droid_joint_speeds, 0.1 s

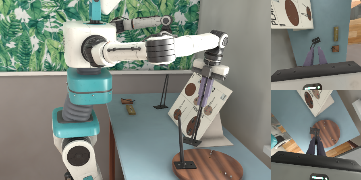R joints 111 62 -106 94 -72 93 -10, 448 -344 268, -9 10 -99, 65 -75 -14, 8. L joints 98 48 -88 80 94 -99 119, 530 319 282, 0 0 -100, -100 5 0, 18. Torso joints 394. Base. Camera -122 -1397 666, 26 92 -29, 97 -26 3

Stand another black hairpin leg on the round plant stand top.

[-0.03, 0.09, -0.07, -0.69, -0.09, 0.04, -0.46, 1.00, -0.01, 0.01, 0.00, 0.01, 0.00, 0.01, 0.00, 0.86, 0.005, 0.000, 0.000, 0.00]
